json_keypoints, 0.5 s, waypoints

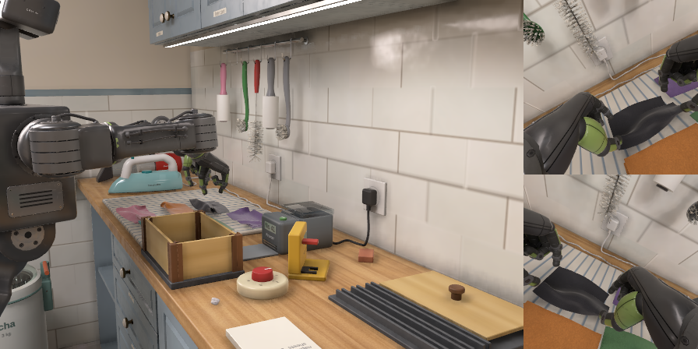R 614 85 90, 7 24 -97, 96 -28 0, 22, tips 15 21 124, 15 72 126, 6 43 74, -10 40 66, -21 39 59. L 652 219 92, -7 -23 -97, -96 27 0, 21, tips 15 -21 125, 15 -72 126, 7 -44 74, -10 -40 66, -22 -39 60. Base. Camera -303 -1184 406, 65 74 -17, 75 -66 -1
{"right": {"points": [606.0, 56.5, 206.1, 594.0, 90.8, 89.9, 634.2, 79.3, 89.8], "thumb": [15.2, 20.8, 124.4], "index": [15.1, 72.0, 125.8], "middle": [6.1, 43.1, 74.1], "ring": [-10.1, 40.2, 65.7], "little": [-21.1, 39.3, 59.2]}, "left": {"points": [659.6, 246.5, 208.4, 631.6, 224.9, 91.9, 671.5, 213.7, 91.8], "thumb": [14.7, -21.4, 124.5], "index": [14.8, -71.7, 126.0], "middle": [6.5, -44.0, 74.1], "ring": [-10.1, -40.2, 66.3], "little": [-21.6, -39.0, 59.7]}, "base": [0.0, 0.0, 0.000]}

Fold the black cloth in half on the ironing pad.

{"right": {"points": [612.7, 57.2, 192.4, 602.7, 91.2, 77.1, 625.3, 84.9, 75.7], "thumb": [15.2, 33.0, 123.0], "index": [16.3, 56.6, 123.9], "middle": [6.1, 43.2, 74.2], "ring": [-10.1, 40.2, 65.8], "little": [-20.8, 39.4, 59.3]}, "left": {"points": [666.8, 244.2, 194.5, 640.4, 221.2, 79.1, 663.3, 214.7, 77.6], "thumb": [15.2, -32.5, 124.1], "index": [15.5, -59.2, 125.0], "middle": [6.5, -44.0, 74.3], "ring": [-10.2, -40.2, 65.3], "little": [-21.4, -39.0, 59.8]}}
